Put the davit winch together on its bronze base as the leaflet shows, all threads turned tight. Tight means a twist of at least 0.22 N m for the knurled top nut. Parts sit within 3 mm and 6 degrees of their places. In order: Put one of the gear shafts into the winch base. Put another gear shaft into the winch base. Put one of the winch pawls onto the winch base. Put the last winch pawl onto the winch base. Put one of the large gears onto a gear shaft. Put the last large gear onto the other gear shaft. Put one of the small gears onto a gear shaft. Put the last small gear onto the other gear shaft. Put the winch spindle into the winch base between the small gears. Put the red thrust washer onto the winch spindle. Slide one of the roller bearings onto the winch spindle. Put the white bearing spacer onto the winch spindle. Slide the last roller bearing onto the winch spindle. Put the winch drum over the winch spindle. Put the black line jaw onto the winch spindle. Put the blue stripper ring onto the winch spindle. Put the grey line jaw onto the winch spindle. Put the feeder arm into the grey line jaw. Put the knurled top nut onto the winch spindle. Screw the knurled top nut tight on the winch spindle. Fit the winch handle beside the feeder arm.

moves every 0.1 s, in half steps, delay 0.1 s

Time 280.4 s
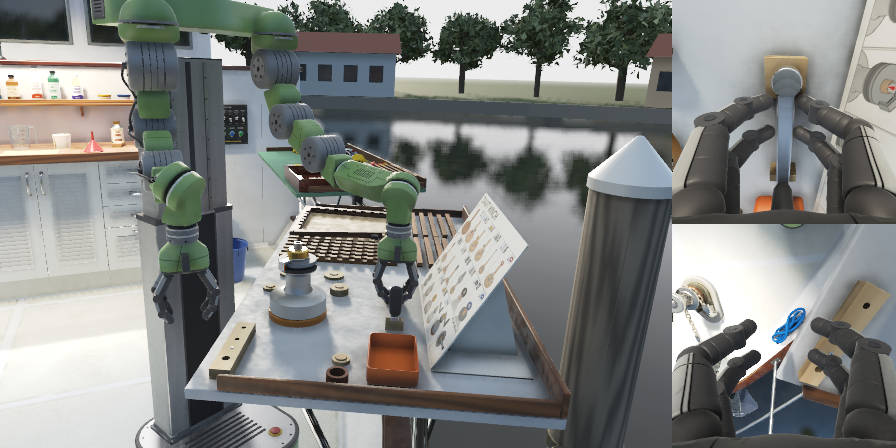C517 R427613487500600500594500533053t518466647i518534647m482534646r482466647e396556557 L536625540500600500599500490021t519519647i518481646m482484647r482518647e490550601

Lt500500499i500505500m500501499r500499499
Li500505500
Li500505500
Li500505500
L501504504i500505500r500499500
Li500502500r500499500
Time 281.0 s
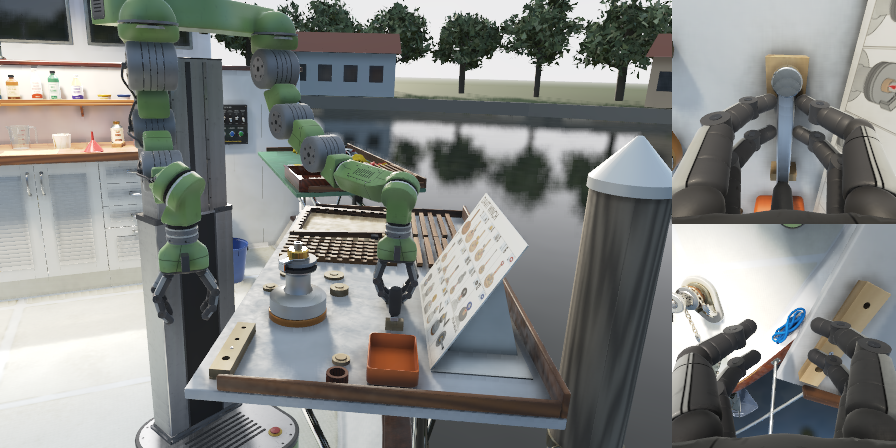C517 R427613486500600500594500533053t518466647i518534647m482534646r482466647e396556557 L536625540499600500599501490017t518519646i518485647m482485647r482517647e491550601

Lt500489496i500517493m500517493r500482493
Lt500477489i500533481m500533481r500466481
L501500504t500469482i500543469m500543470r500456470
L501478504t500471483i500542470
L498452502i500541471m500541471r500458472
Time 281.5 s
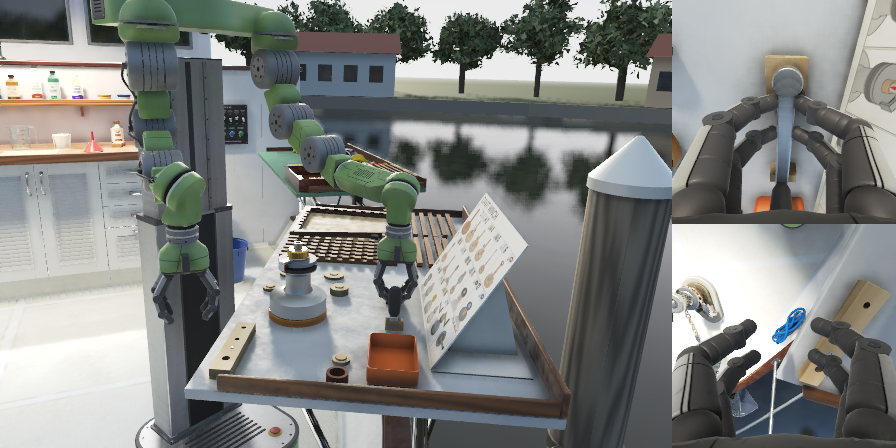C517 R427613486500600500594500533053t518466647i518534647m482534646r482466647e396556557 L536625540499600500599501490011t518515645i518488645m482488645r482515646e490550601

L476430495498508500500t500472484
L449422490498518500500
L425424485498524502500e465486503
L416426480498524502500
L413428477500524502500
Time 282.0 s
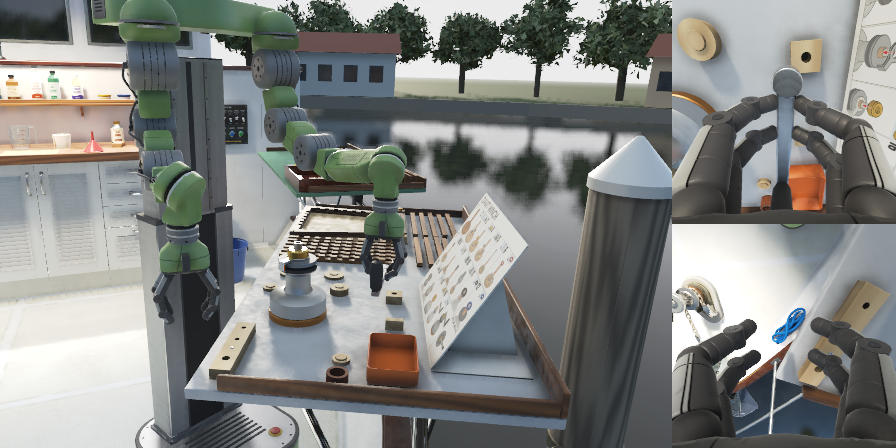C517 R427613486500600500594500533053t518466647i518534647m482534646r482466647e396556557 L524607537499600498597500476011t519515645i518488645m482488645r482515646e483548603

L411430476500526502500
L410430478498526502500
L410430478498524502500
L412430481498524502500
L410430478497526504500
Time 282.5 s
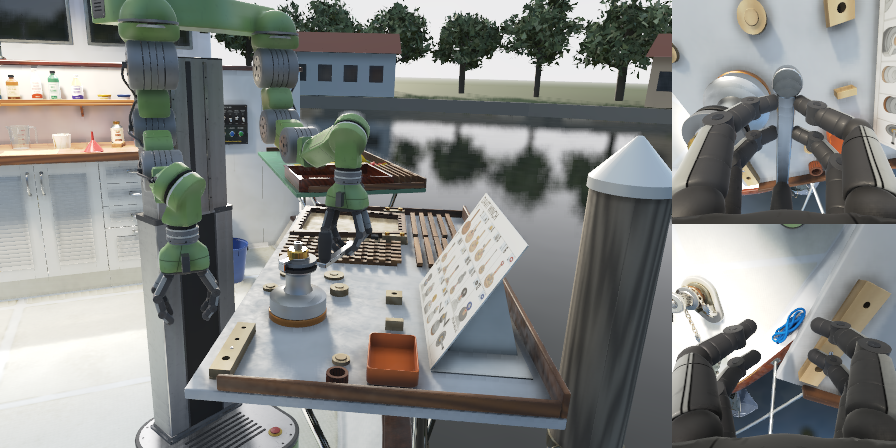C517 R427613486500600500594500533053t518466647i518534647m482534646r482466647e396556557 L501589530499600497589500455011t519515645i518488645m482488645r482515646e473543602

L406438480499526504500
L405446477498524502500
L407468478498522502500
L412486479498520502500
L439504488498514502500
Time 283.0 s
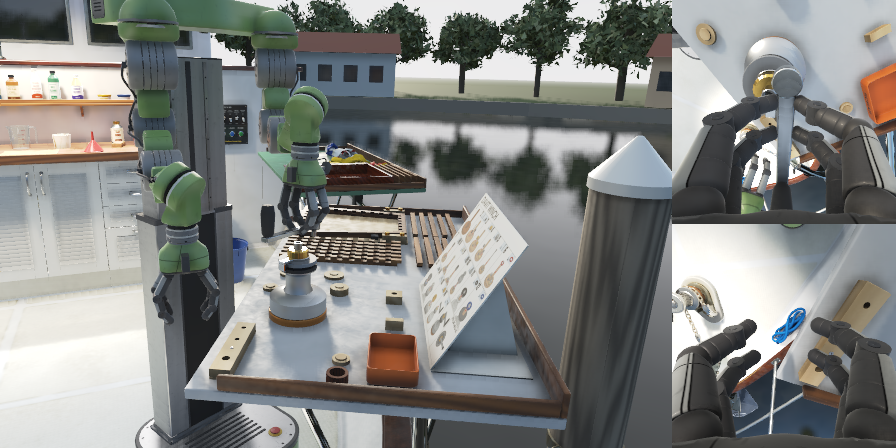C517 R427613486500600500594500533053t518466647i518534647m482534646r482466647e396556557 L477579524498600497578500438011t519515645i518488645m482488645r482515646e464538599

L466514495498508502500
L487514502
hold
hold
hold
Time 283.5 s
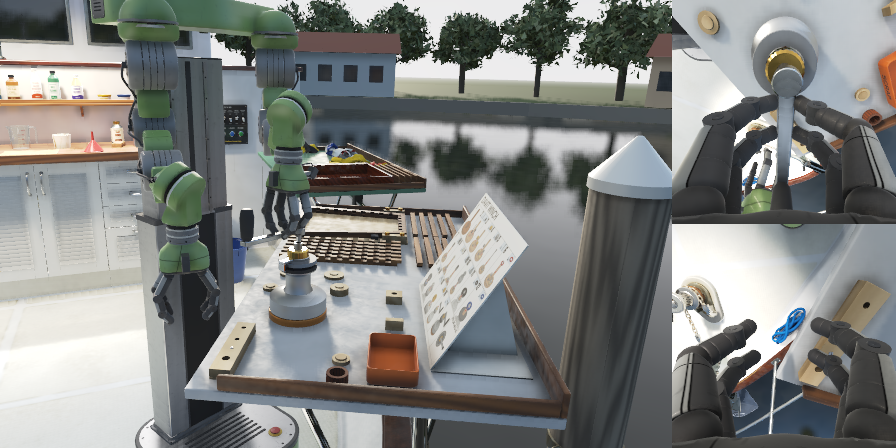C517 R427613486500600500594500533053t518466647i518534647m482534646r482466647e396556557 L473581523497600496576500435011t519515645i518488645m482488645r482515646e462540598

L499498504502500502500
L497498504
L497502504
L499508504500500500500
L501516504
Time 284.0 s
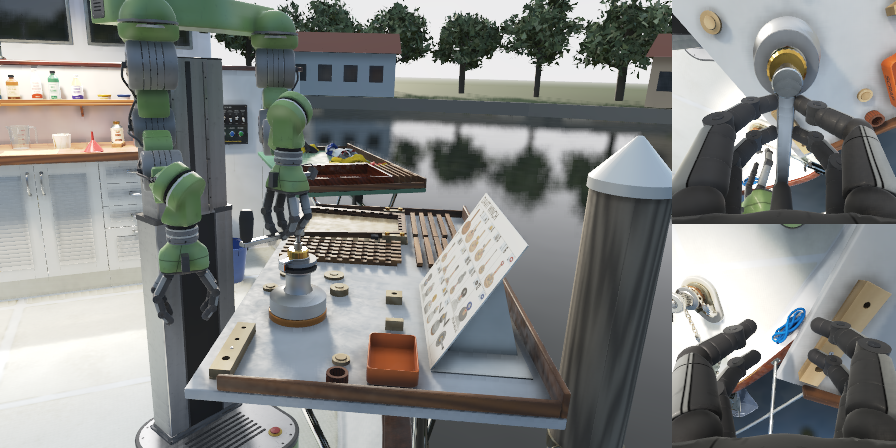C517 R427613486500600500594500533053t518466647i518534647m482534646r482466647e396556557 L473583523496600498576501435011t519515645i518488645m482488645r482515646e462540598

L499520504
L499516504
L499510504
hold
hold
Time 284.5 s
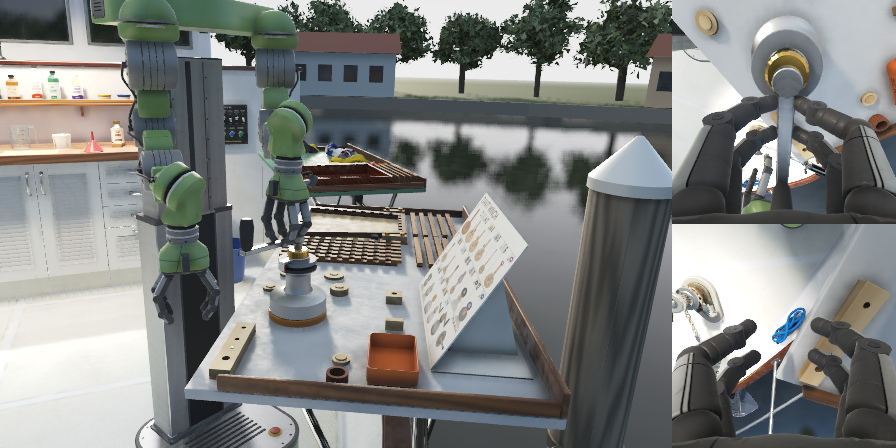C517 R427613486500600500594500533053t518466647i518534647m482534646r482466647e396556557 L473586523496600498576501435011t519515645i518488645m482488645r482515646e462542598

hold
R482490497t500496500i500504500m500504500r500496500 L502500502t500485494i500523489m500523489r500476489
R462482488 Lt500499500i500501500m500501500r500499500
R451484482i500503500 L499498504t500501500i500499500m500499500r500501500
R450496484 Lt500501500i500499500m500499500r500501500
R465506489 Lt500502499i500499499m500499499r500501499
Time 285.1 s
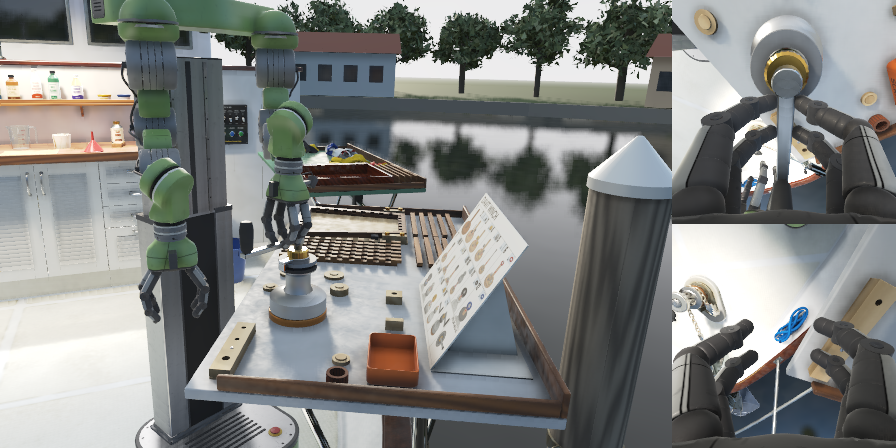C517 R421611484500600500594500533059t518462647i518538647m482537646r482463647e395555556 L473587523496600498576501435015t519517645i518486646m482486646r482517647e462542598

R482514497 Li500499499m500499499r500501499
R494510501 Lt500502499r500501499
L501494504t500501500i500499500r500501500
L501474504t500499500
L508452510t500497500
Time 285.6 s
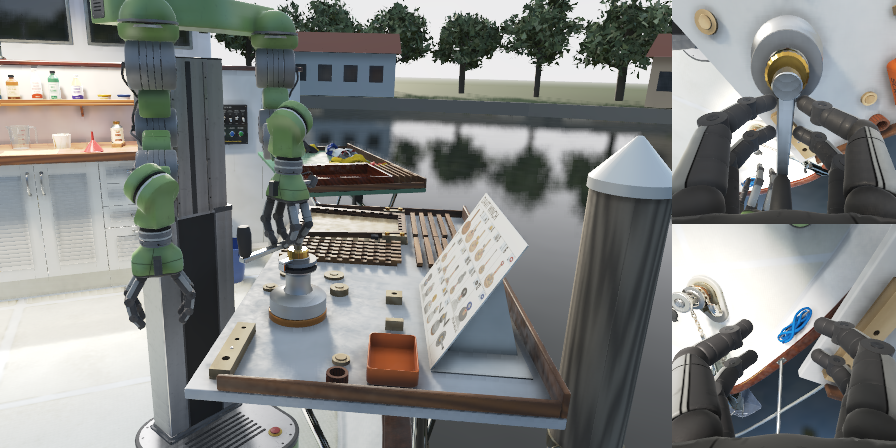C517 R416613482500600500594500533060t518462647i518538647m482538646r482462647e394555556 L473586523496600497576501435019t518520644i518485645m482484645r482518646e462542599

L535454529500508498500t500499501i500496501m500496501r500502501
L568472550500522498500t500504502i500492501m500493501r500505501
L597480547498546500500t500511502i500487501m500487501r500510501
L610476532498568500500t500516501i500484500m500484500r500515500
L610474520498576498500t500516500i500485500m500484500r500515500
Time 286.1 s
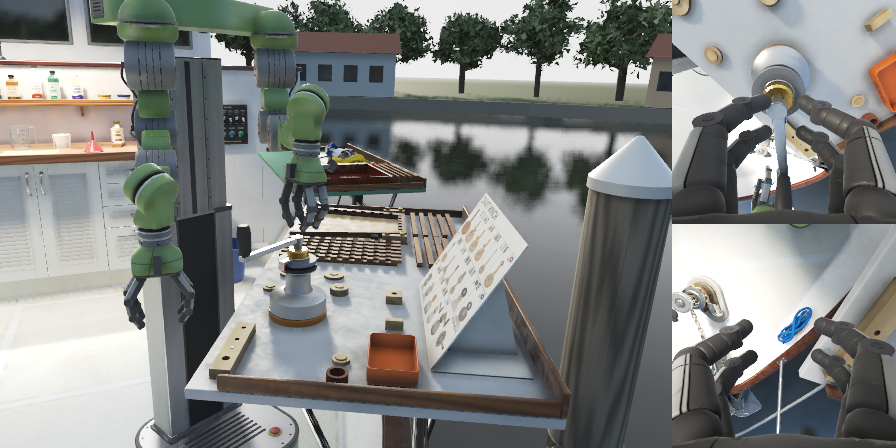C517 R416613482500600500594500533060t518462647i518538647m482538646r482462647e394555556 L485578530496600497564500423029t519522646i518478646m482478646r482523647e467537603

L599478515499572496500i500489500
L567494511498552498500
L537508507498528498500
L513512507498512498500
hold
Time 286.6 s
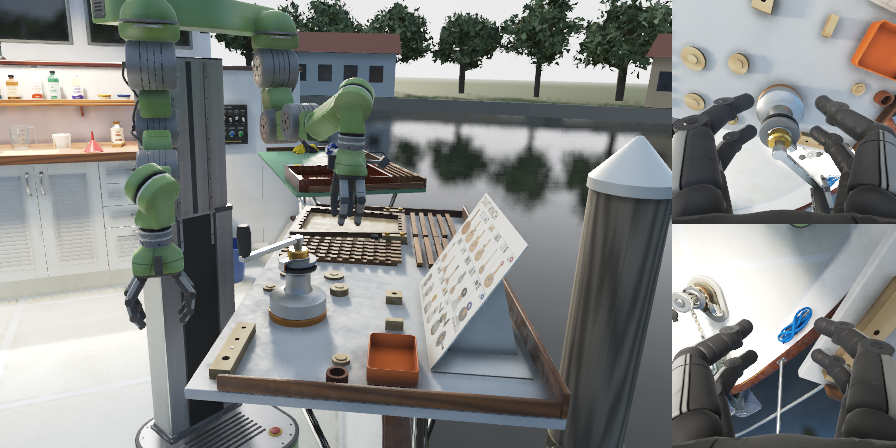C517 R416613482500600500594500533060t518462647i518538647m482538646r482462647e394555556 L507575533496600498517499401060t519538646i518462647m482462646r482537647e476530603

hold
hold
hold
hold
hold
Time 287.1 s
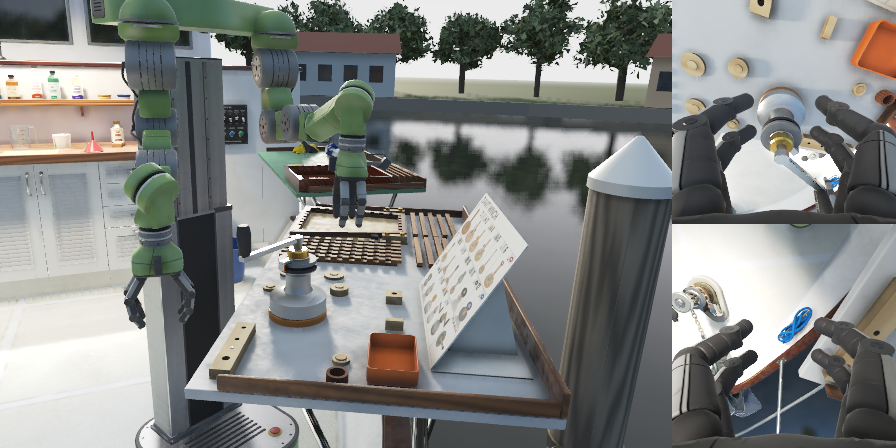C517 R416613482500600500594500533060t518462647i518538647m482538646r482462647e394555556 L507576534497600498516498401060t519538646i518462647m482462646r482537647e476530603

hold
hold
hold
hold
hold
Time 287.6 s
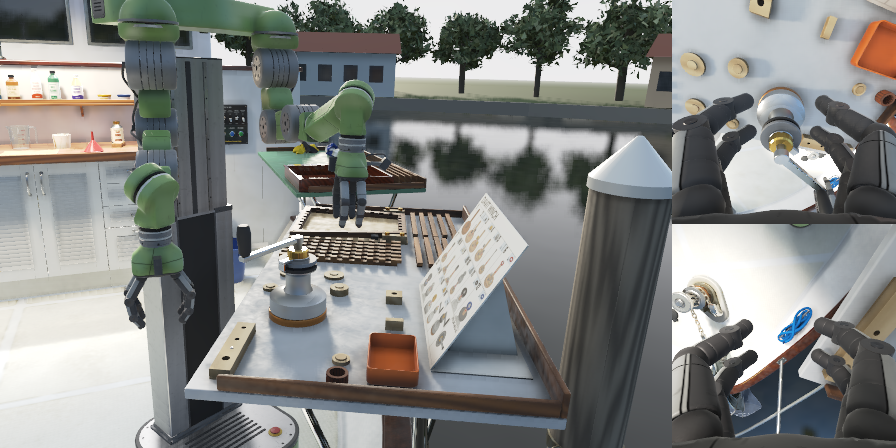C517 R416613482500600500594500533060t518462647i518538647m482538646r482462647e394555556 L507576534497600498516498401060t519538646i518462647m482462646r482537647e476530603

hold
hold
hold
hold
hold
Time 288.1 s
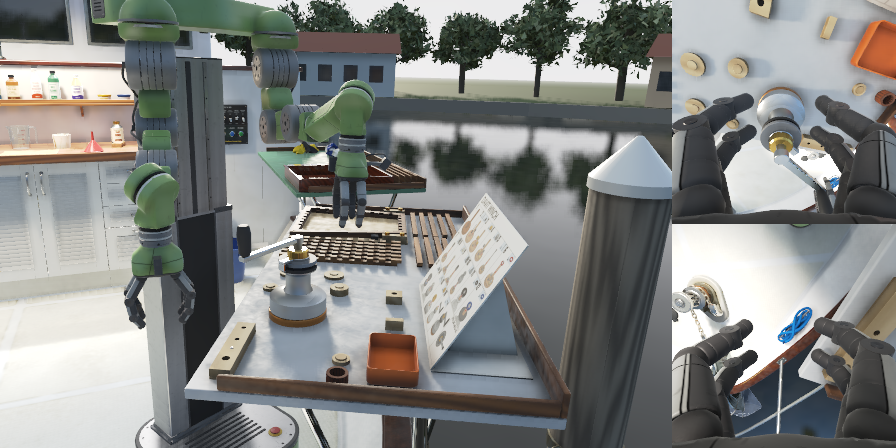C517 R416613482500600500594500533060t518462647i518538647m482538646r482462647e394555556 L507576533497600498516498401060t519538646i518462647m482462646r482537647e476530603

done
